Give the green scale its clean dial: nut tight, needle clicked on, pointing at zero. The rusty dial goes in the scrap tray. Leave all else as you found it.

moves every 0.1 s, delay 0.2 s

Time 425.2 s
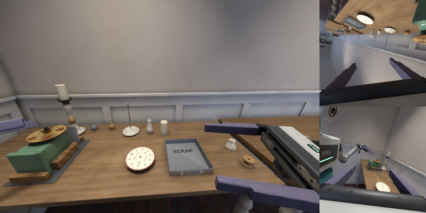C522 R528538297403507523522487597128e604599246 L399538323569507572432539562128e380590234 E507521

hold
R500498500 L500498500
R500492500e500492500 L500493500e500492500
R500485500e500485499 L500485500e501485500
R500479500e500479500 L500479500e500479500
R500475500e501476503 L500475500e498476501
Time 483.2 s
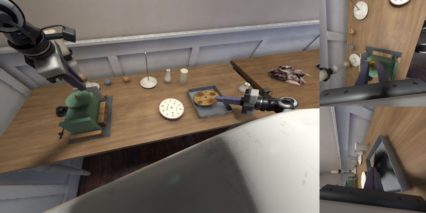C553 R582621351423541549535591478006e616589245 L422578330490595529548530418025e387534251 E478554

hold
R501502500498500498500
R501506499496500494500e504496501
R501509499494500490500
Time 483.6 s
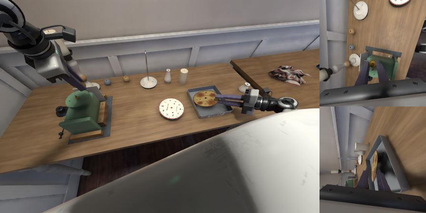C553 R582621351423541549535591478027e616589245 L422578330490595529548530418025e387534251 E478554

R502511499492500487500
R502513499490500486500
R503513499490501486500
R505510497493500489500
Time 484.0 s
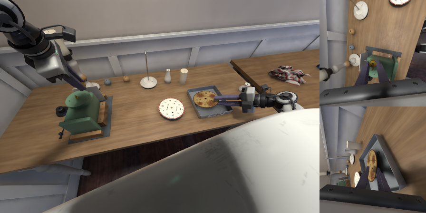C553 R583626351432558544549581469027e620585246 L422578330490595529548530418025e387534251 E478554

R509505494496500494500
R510500493
R508493494501500501500
R505483496502500503500
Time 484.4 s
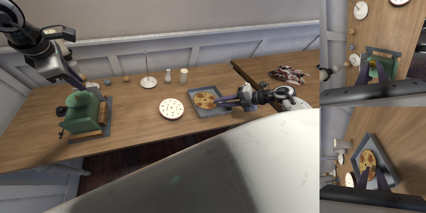C553 R586629349441571538559571461027e625579248 L422578330490595529548530418025e387534251 E478554

R501471499503500505500
R494466500504500506540
R487469497505500507540
R476477493505499507540
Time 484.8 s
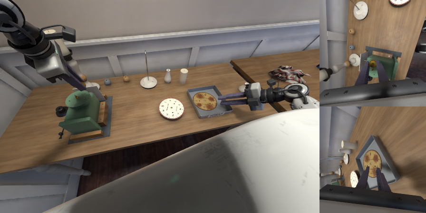C553 R587620348437566541555575464027e625578245 L422578330490595529548530418025e387534251 E478554

R465487489504499507540
R455494487504500507540
R450496485505500508540
R449496484505500508527
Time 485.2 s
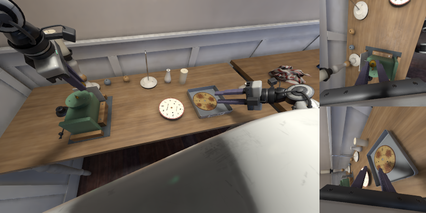C553 R575611344430556545547583469054e622581240 L422578330490595529548530418025e387534251 E478554

R448496483505499508500
R449497483505499507500
R451497484505500507500
R457499487504500507500
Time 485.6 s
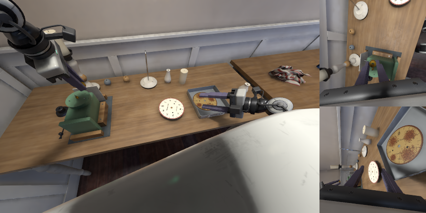C553 R552610337425544548537590476072e615587231 L422578330490595529548530418025e387534251 E478554

R467503490503499505500
R480507493502499503500
R491511496
R497510498
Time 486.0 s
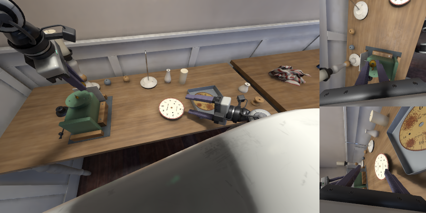C553 R535610331421535550530594481092e607592225 L422578330490595529548530418025e387534251 E478554

hold
R500501500
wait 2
R500506500
R499512500
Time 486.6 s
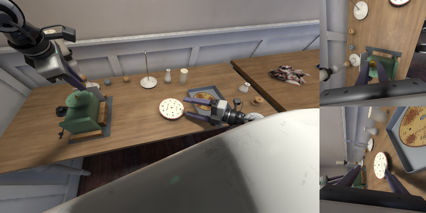C553 R534613331421534550529594482092e605594223 L422578330490595529548530418025e387534251 E478554

R498517500e490506498
R496518501
R491512505
R488505508
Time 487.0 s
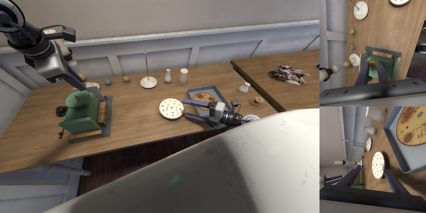C553 R533618331421534550529594482092e602595223 L422578330490595529548530418025e387534251 E478554

R488501507
R491500506
R495499504
hold
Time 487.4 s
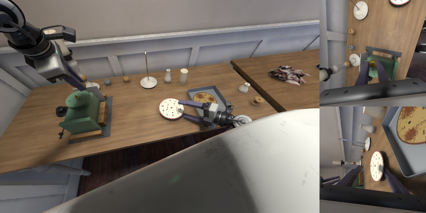C553 R529621333421534550529594482092e600598226 L422578330490595529548530418025e387534251 E478554

hold
R500500500500500500460
R500501500500500500460
R500500500500500500460
hold
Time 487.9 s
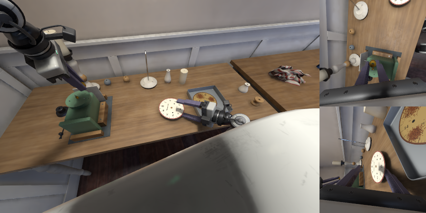C553 R527621334421534550529594482092e600599227 L422578330490595529548530418025e387534251 E478554

R500500500500500500460
R500500500500500500460
R500500500500500500460
hold
